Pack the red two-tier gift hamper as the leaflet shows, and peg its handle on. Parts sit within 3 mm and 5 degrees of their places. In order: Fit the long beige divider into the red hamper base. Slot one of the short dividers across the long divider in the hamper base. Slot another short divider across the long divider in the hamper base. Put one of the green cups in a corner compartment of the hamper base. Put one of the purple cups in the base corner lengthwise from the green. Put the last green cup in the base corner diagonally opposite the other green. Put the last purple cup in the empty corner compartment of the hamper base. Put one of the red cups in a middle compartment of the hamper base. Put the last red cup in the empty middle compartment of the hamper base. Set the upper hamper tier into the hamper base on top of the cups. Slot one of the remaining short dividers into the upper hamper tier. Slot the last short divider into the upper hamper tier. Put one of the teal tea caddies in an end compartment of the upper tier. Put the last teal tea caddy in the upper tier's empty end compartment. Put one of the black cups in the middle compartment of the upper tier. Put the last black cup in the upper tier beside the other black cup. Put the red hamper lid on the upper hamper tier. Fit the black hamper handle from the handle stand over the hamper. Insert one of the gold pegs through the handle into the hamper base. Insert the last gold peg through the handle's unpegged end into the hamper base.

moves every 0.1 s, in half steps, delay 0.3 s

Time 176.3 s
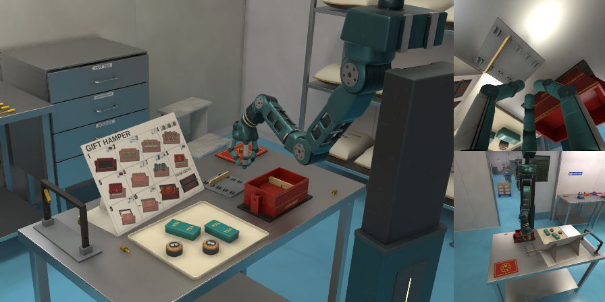C524 R522715704500600497588499453020t500482652i516509652m484509652e571671642

R468532513508510506500
R485526506
R497520503
hold
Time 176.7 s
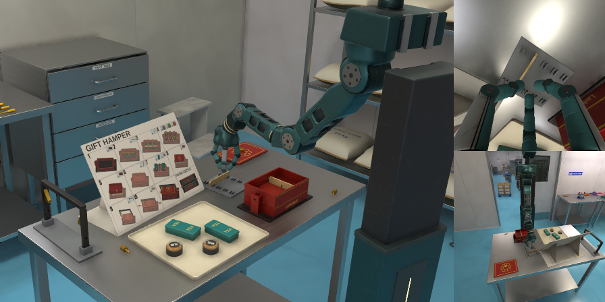C524 R508721710497600501581503442020t500482652i516509652m484509652e562665646

R502504499
hold
hold
hold
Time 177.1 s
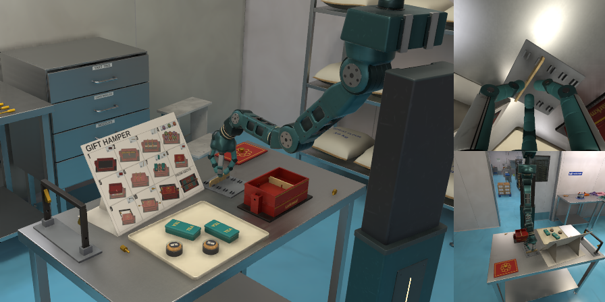C524 R505727712495600504579506439020t500482652i516509652m484509652e561664646

R500514500
R500528500
R500526500
R500518500
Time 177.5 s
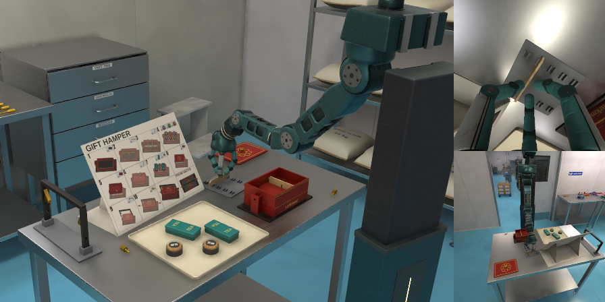C524 R505727711495600504579506439020t500482652i516509652m484509652e561665646

R500510500500502500500
R500504500
R500500500500500500500
R500500500t500503500i498499500m502499500
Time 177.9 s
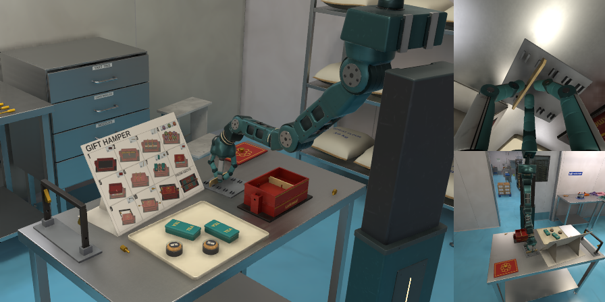C524 R505732711495600504579506439020t500482652i516509652m484509652e561664647

Rt500505500i496498500m504498500
Rt500505500i496498500
Rt500505500i496497500m504497500
Rt500505500i496497500m505497500
Rt500505500i495497500
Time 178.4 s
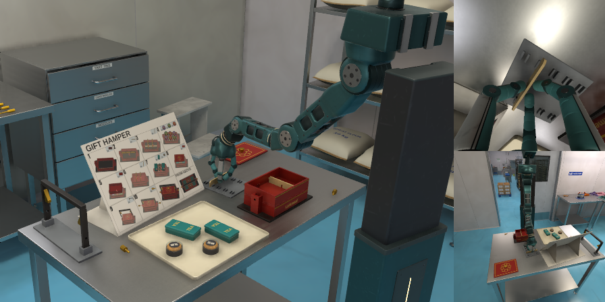C524 R505733711495600504579506439016t500484652i514508653m485508653e560664647

Rt500500499i499500500m505497500
Rt500499499m506497499
Rm506496499
Rt500513495i486492492m512493492
